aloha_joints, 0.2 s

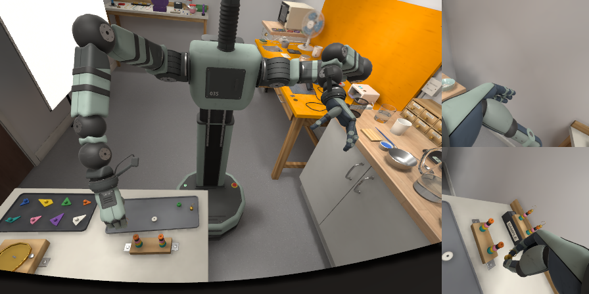R joints 132 28 0 95 -8 -7 -45, 572 -297 119, 0 0 -100, 93 37 0, 1, tips 13 29 105, 14 49 105, 6 37 56, -8 35 50. L joints 135 80 85 144 76 19 43, 456 260 351, 60 -61 -52, -68 -73 8, 81, tips 13 10 103, 18 -89 104, 3 -89 105, -11 -90 102. Torso joints 774. Base. Camera 861 -95 682, -72 11 -68, 7 99 9
[2.354, 1.403, 1.483, 2.505, 1.325, 0.326, 0.745, 1.00, 0.013, 0.010, 0.103, 0.018, -0.089, 0.104, 0.003, -0.089, 0.105, -0.011, -0.090, 0.102, 2.309, 0.497, -0.003, 1.663, -0.147, -0.126, -0.789, 0.02, 0.013, 0.029, 0.105, 0.014, 0.049, 0.105, 0.006, 0.037, 0.056, -0.008, 0.035, 0.050, 0.774, 0.000, 0.000, 0.000]

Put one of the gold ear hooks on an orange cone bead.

[2.354, 1.403, 1.483, 2.505, 1.325, 0.326, 0.745, 1.00, 0.013, 0.010, 0.103, 0.018, -0.089, 0.104, 0.003, -0.089, 0.105, -0.011, -0.090, 0.102, 2.235, 0.501, 0.001, 1.518, -0.285, -0.331, -0.969, 0.00, 0.013, 0.035, 0.102, 0.014, 0.044, 0.104, 0.006, 0.037, 0.056, -0.008, 0.035, 0.050, 0.774, 0.000, 0.000, 0.000]
